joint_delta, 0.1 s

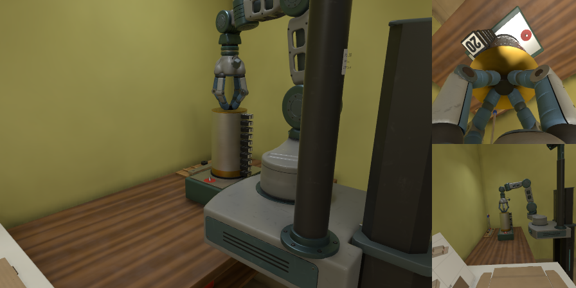R joints 76 -65 2 102 0 77 -19, 424 -223 338, -1 0 -100, 99 14 0, 23, tips 0 -21 156, 21 0 157, 0 22 157, -21 0 157. Torso joints 578. Base. Camera -235 576 478, 65 -72 -26, -74 -67 0

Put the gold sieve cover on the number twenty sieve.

R500500500500500499500499t500498500i502500500m500501500r499500501 B500500500
